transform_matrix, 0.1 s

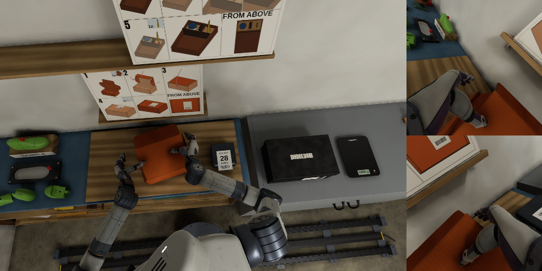R 555 -96 151, 67 52 -53, 52 -84 -17, 96, tips 15 -14 122, 21 106 124, 4 106 125, -13 106 122, -27 103 103. L 550 129 154, 61 -63 -47, -61 -76 23, 96, tips 15 9 123, 21 -106 124, 4 -106 125, -13 -106 121, -28 -103 103. Base. Camera 140 -68 1236, 35 -13 -93, -34 -94 0
right matrix: 0.531 0.523 0.667 0.555 0.167 -0.836 0.523 -0.096 0.831 -0.166 -0.531 0.151; gripper: 0.096; thumb: 0.015 -0.014 0.122; index: 0.021 0.106 0.124; middle: 0.004 0.106 0.125; ring: -0.013 0.106 0.122; little: -0.027 0.103 0.103
left matrix: 0.509 -0.606 0.611 0.550 -0.144 -0.760 -0.634 0.129 0.848 0.235 -0.474 0.154; gripper: 0.096; thumb: 0.015 0.009 0.123; index: 0.021 -0.106 0.124; middle: 0.004 -0.106 0.125; ring: -0.013 -0.106 0.121; little: -0.028 -0.103 0.103
base: 0.000 0.000 0.000

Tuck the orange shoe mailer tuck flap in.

right matrix: 0.531 0.502 0.683 0.557 0.262 -0.864 0.431 -0.096 0.806 -0.050 -0.590 0.154; thumb: 0.015 -0.013 0.123; index: 0.021 0.105 0.124; little: -0.028 0.104 0.102
left matrix: 0.450 -0.668 0.593 0.544 -0.256 -0.733 -0.631 0.149 0.855 0.132 -0.501 0.165; thumb: 0.015 0.012 0.124; index: 0.022 -0.105 0.124; little: -0.028 -0.104 0.102
